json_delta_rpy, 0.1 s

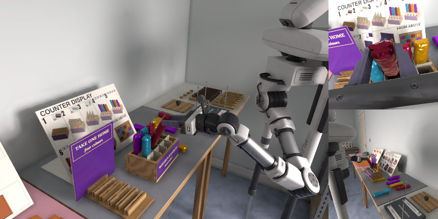R 712 125 237, 83 -53 -17, -54 -84 0, 39. Base. Camera 819 915 633, -11 -91 -40, -99 10 3

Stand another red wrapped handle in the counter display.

{"arm": {"position": {"x": -1.4, "y": 1.1, "z": -1.8}, "grip": 0.32}}
